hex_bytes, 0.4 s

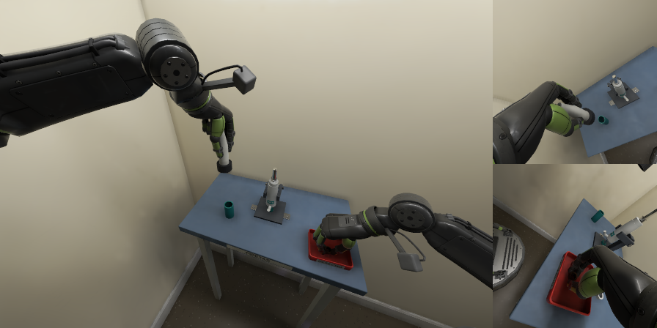R 233 468 248, 0 100 0, -93 0 37, 10, tips 15 33 124, 24 59 125, 6 58 125, -10 43 56, -22 42 51. L -59 201 357, 0 100 0, -29 0 -96, 16, tips 15 -30 124, 24 -61 126, 6 -61 125, -10 -43 56, -22 -42 50. Base. Camera 486, 0 57 82, 100 0 0

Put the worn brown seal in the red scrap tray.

8067F97CC800800800BF97F971E8238128B38158018B08198017FE8148047F381A800800800800800800FCB800800800800800800800800800800800800800800800800800800
